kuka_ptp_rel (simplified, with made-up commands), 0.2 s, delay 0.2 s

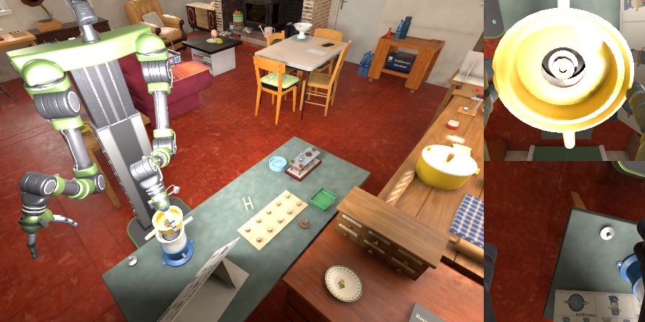R joints 34 9 133 -23 -107 -158, 385 -479 1066, 0 0 -100, -34 94 0, 126, tips 0 -75 145, 12 74 147, -12 74 146. L joints -39 32 89 -21 -87 -151, 578 -126 1030, 0 1 -100, 100 -8 0, 117, tips 0 67 146, 12 -67 147, -12 -67 147. Torso joints 666. Base. Camera 1253 -320 1875, -55 51 -66, 70 72 -3

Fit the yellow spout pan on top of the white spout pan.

R: PTP_REL {A1 0.10, A2 0.01, A3 -0.08, A4 0.09, A5 0.06, A6 -0.02}
R: GRIP(125.6)
L: PTP_REL {A1 0.02, A2 0.03, A3 -0.26, A4 0.28, A5 0.24, A6 -0.07}
L: GRIP(102.0)
